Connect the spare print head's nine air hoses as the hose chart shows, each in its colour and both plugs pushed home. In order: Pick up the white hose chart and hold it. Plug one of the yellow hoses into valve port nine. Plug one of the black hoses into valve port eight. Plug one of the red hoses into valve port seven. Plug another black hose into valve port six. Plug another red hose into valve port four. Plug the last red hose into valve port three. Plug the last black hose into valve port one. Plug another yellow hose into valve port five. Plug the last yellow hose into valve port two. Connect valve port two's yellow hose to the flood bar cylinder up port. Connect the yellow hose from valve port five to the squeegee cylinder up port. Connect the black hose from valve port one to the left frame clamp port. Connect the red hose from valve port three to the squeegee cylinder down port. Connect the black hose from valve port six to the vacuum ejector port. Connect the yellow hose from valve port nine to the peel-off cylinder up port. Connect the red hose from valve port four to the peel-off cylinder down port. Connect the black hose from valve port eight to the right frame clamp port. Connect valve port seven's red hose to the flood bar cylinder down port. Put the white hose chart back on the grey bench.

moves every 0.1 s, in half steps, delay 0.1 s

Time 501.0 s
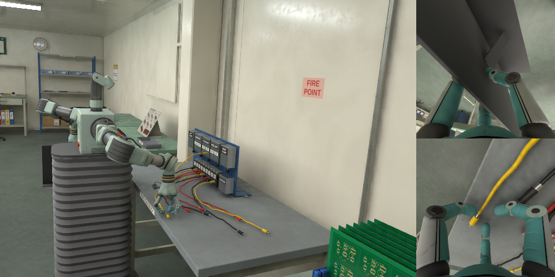C510 R464662628505599490591500542034t500475633i522513632m478513632e420578584 L264650859488597523542525413000t500507646i505494646m496494645e247562787

hold
Rt500504500i498499502m504498500
hold
R501510494497500501500t500503501m504498500
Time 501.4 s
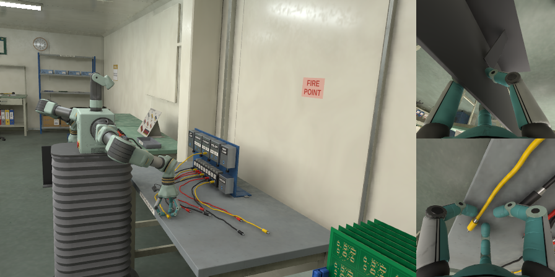C510 R464663629506599490591499542031t500476632i519512630m479512632e420578584 L264650860488597522542525413000t500507646i505494646m496494645e247562787

Rt500502501i499499503m504497500
Rt500502501i499499503m504497500
Rt500502501i499499503m504497500
Rt500503501i499499503m504498500
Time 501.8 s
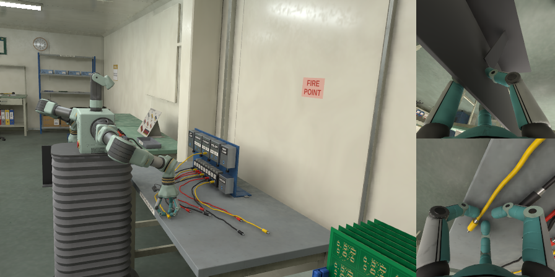C510 R464663629506599490591499542021t500481631i516510630m484509633e420578584 L264650859488597523542525413000t500507646i505494646m496494645e247562787

Ri499499503m504498500
Rt500503501i499499503m504498500
Rt500503501i499499502m504498500
Rt500503501i499499502m504498500
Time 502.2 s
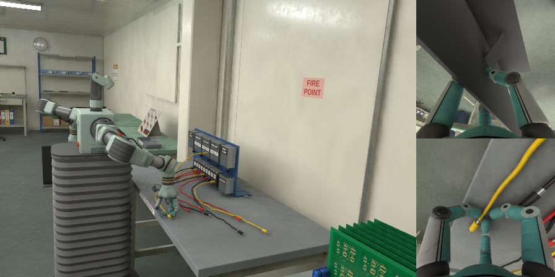C510 R464663629506599490591499542014t500484631i514508630m488507632e420578584 L264650859488597523542525413000t500507646i505494646m496494645e247562787

R499508493t500503501i499499502m504498500
Rt500503502i499499503m504498501
Rt500503501i498499502m504497500
Rt500504501i498498502m502498500
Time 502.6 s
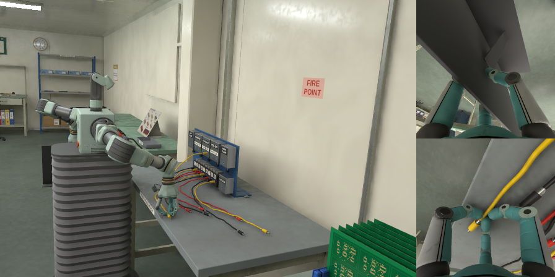C510 R464663629506599490591499542009t500487632i512507631m491506633e420578584 L264650859488597523542525413000t500507646i505494646m496494645e247562787

Rt500499500i497498501m500499499
Rt500499500i501500501m501499499
Rt500503498i497498498m505496496
Rt500507497i494496496m509494494
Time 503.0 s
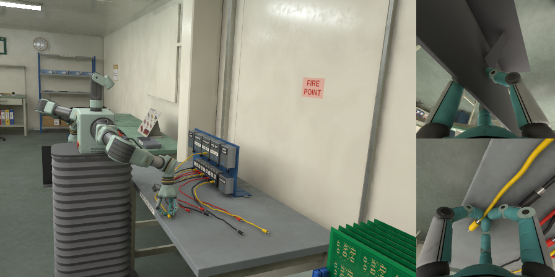C510 R464663629506599490591499542008t500487632i511507631m491505633e420578584 L264650859488597523542525413000t500507646i505494646m496494645e247562787

Rt500509495i491494494m512493491
Rt500508496
Rm511493492
R501504494
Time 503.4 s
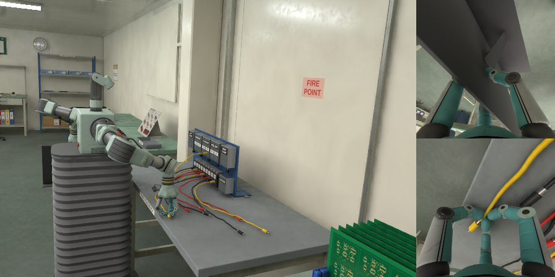C510 R464663629506599490591499542006t500489631i510506630m493505632e420578584 L264650859488597523542525413000t500507646i505494646m496494645e247562787

R501494494i492495495
R500486496
R499476497
R499464502t500505497i495496497m508495494
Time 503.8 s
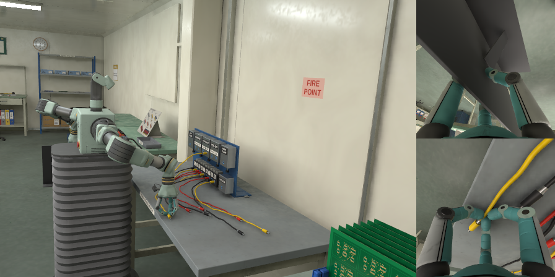C510 R464662628505599489591500542006t500489632i510507631m493505632e419578583 L265650859488597523542525413000t500507646i505494646m496494645e247562787

R498456504t500503499i497498499m505496497
R497448507
R496442509m505496496
R494450508
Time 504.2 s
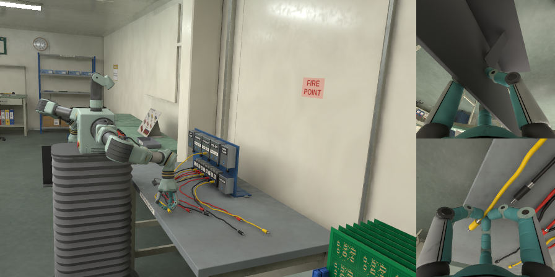C510 R463654629506599489591500542006t500488633i510507631m493505633e418577583 L264650859488597523542525413000t500507646i505494646m496494645e247562787

R497468503
hold
R501496498
hold
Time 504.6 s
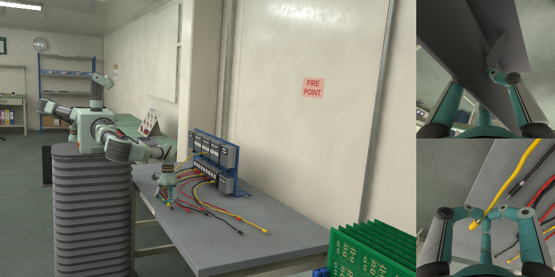C510 R463649630505599489591500542006t500488633i510507632m493505633e417577582 L264650859488597523542525413000t500507646i505494646m496494645e247562787

hold
R501492513500492500500
R500482530500482500500
R499472552500472500500
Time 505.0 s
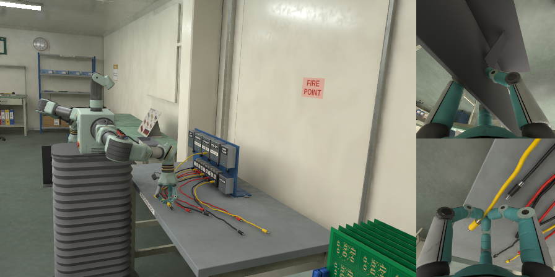C510 R463648632506599489589500546006t500488633i510507632m493505633e419577583 L264650859488597523542525413000t500507646i505494646m496494645e247562787

R499464567500464500500i497497498
R501458577500458500500
R499456581500454500500e561482536 Le501498498
R499454581502454501500
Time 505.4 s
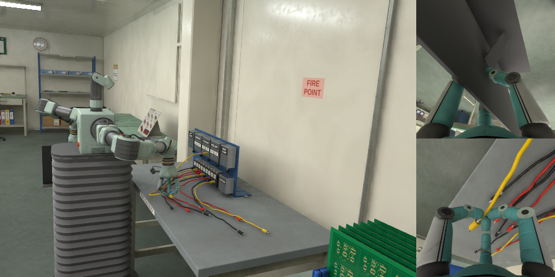C510 R463642643508599491578500562006t500488633i510507632m493505633e425576586 L264650859488597523542525413000t500507646i505494646m496494645e247562787

R499454581500454500500
R497456582499454502500
R496456583500454500500
R493456584502454501500
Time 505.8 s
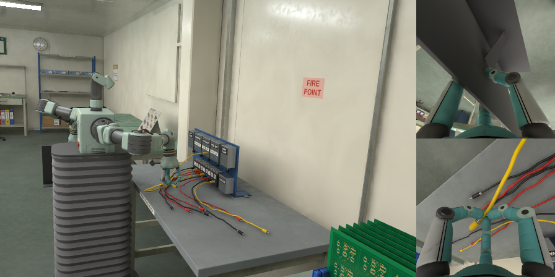C510 R462635658510599493558500582006t500488633i510506632m493505633e436572594 L264650859488597523542525413000t500507646i505494646m496494645e247563787

R491454586502454501500
R488456587500454500500
R484456589500454500500
R481458592500454500500
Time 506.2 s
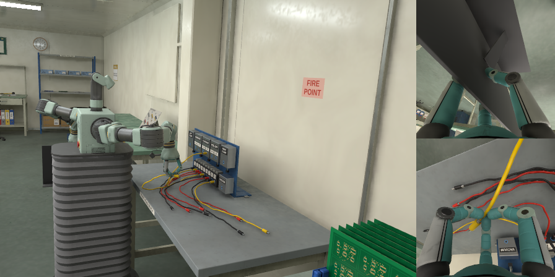C510 R461627674512599496533500594006t500488633i510506632m493505633e446567604 L264650859488597523542525413000t500507646i505494646m496494645e247563787

R478458595502454501500
R473458595502454501500
R470460596500456500500
R464460600500454500500
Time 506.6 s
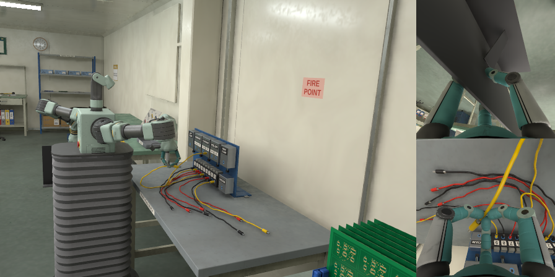C510 R457620691512599499506500600006t500488633i510506632m493505633e456561619 L265650859488597523542525413000t500507646i505494646m496494645e247563787

R459462602500454500500
R457460608502454501500
R456462610502454501500
R462464616502456501500
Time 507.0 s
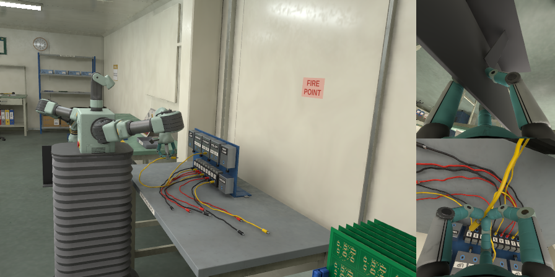C510 R450614709512599502479501598006t500488633i510506632m493505633e463554638 L265650859488597523542525413000t500507646i505494646m496494645e247563787

R468466621502458501500
R479470626503462499500e509490633
R492474628503466499500e503502631
R510480627502474501500t500505497i496497497m506496495
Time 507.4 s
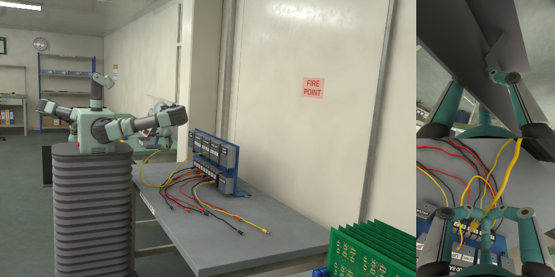C510 R445608731511599505456500590006t500488633i510506632m493505633e466549660 L265650860488597523542525413000t500507646i505494646m496494645e247563787

R526486625502480501500i495497497m507495495
R542492622t500506496i494496496m508494494
R555498618501494498500t500507496i493495495m509494493
R564504612t500508495i492495494m510493492
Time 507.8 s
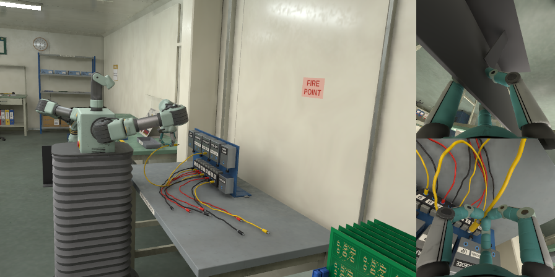C510 R450606754510599506446500584005t500488633i510506632m493505633e466551680 L265650859488597523542525413000t500507646i505494646m496494645e247562787

R568510604t500509494i491494493m511493491
R566516584e483542578
R561522564
R559530544
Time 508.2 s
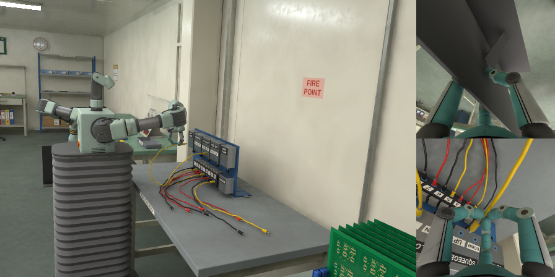C510 R462609773510599506446500584005t500488633i510506631m493505633e462558699 L265650860488597522542525413000t500507646i505494646m496494645e247562787

R558536532
R553536523
R547532518
R531522509t500507495i493495494m510493492
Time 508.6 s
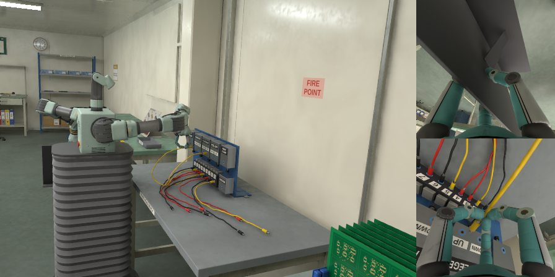C510 R471615778510599506446500584005t500488633i510506631m493505633e461564703 L265650859488597523542525413000t500507646i505494646m496494645e247562787

Rt500505497i496497497m507495495
Rt500504498i497498498m505496496
hold
Ri497497498
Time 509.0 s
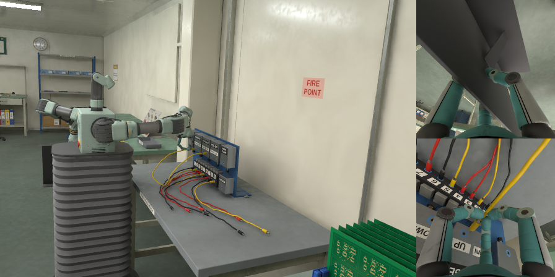C510 R474617779511599506446500584005t500488633i510507632m493505633e461566705 L265650859488597523542525413000t500507646i505494646m496494645e247562787

hold
hold
Rm506496496
R498494495
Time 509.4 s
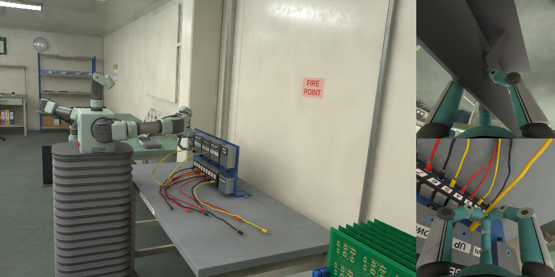C510 R474617779511599506446500584005t500488633i510507632m493505633e461566705 L265650859488597523542525413000t500507646i505494646m496494645e247562787

hold
hold
Rt500505497
hold
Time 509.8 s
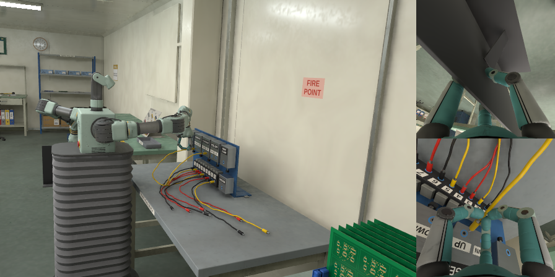C510 R474617779511599506446500584005t500488633i510507632m493505633e461566705 L265650859488597523542525413000t500507646i505494646m496494645e247562787

hold
R504496500502504501500
R510494502502510501500
R514494504499514502500
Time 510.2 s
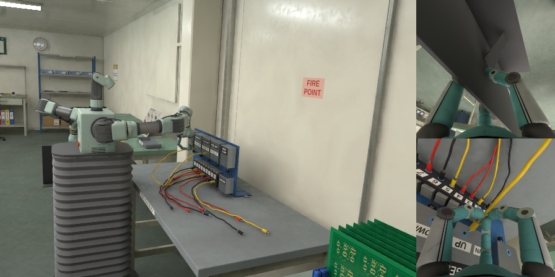C510 R474617779511599507447500585005t500488633i510507632m493505633e461566705 L265650859488597523542525413000t500507646i505494646m496494645e247562787

R514494504499514502500
R512496503
R510498502
R509500500
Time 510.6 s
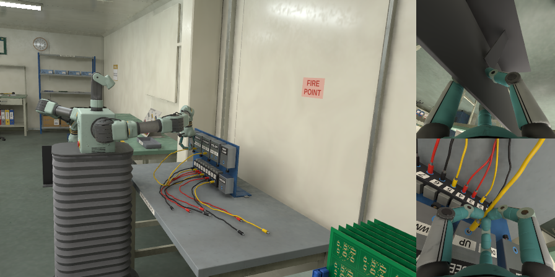C510 R476616781510599505453500588005t500488633i510507632m493505633e459566708 L265650860488597522542525413000t500507646i505494646m496494645e247562787

R508500501
R508500501
R508500501
R508500501
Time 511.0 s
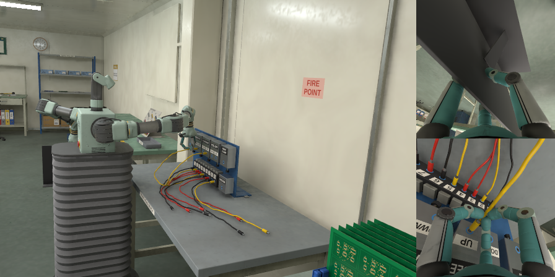C510 R478617782510599506453500588005t500488633i510507632m493505633e459566709 L265650859488597523542525413000t500507646i505494646m496494645e247562787

R508498501
R511496500
R512494499i495496497m507495495
Rt500506496i494495496m508495494
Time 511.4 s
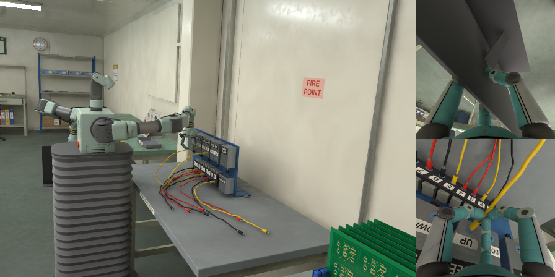C510 R479617782510599506453500588005t500488633i510507632m493505633e458567710 L264650859488597523542525413000t500507646i505494646m496494645e247562787

R508496497t500507496i493495495m509494493
Rt500508495i492494494m510493492
Rt500509494i491494493m510493491
Rm511492491
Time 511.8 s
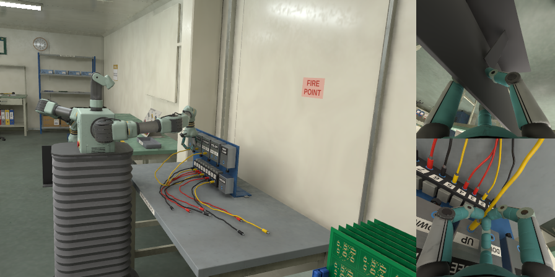C510 R480617783510599506453500588004t500488633i510507632m494505633e458567711 L265650859488597523542525413000t500507646i505494646m496494645e247562787

Rt500509494
hold
R504496495503500493500t500514490i485490487m516489484
R505498493508500482500t500518485i480487480m522486476
